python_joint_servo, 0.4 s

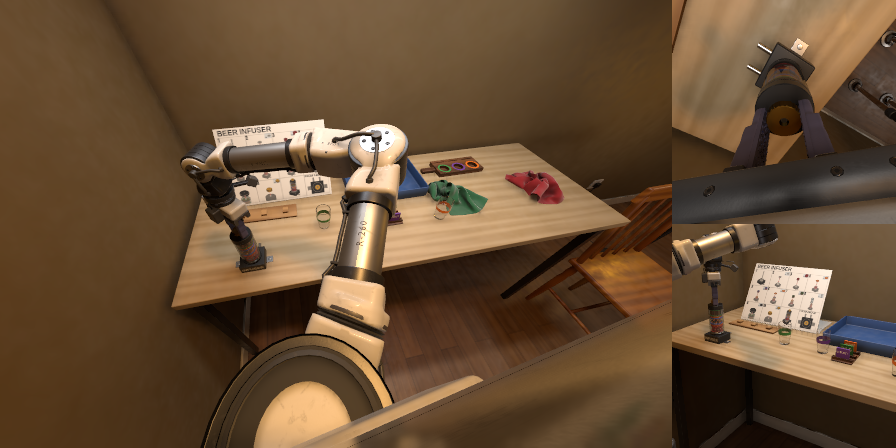R joints 39 106 -97 106 -76 79 117, 716 119 169, 0 0 -100, -78 -62 0, 30. Torso joints 674. Camera 244 -24 662, 63 -20 -75, -30 -95 0
arm.servo_j([0.672, 1.855, -1.690, 1.845, -1.330, 1.383, 2.035])
arm.gripper.move(0.030)
torso.move(0.674)

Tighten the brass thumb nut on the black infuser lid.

arm.servo_j([0.672, 1.855, -1.690, 1.846, -1.329, 1.382, 2.042])
arm.gripper.move(0.060)
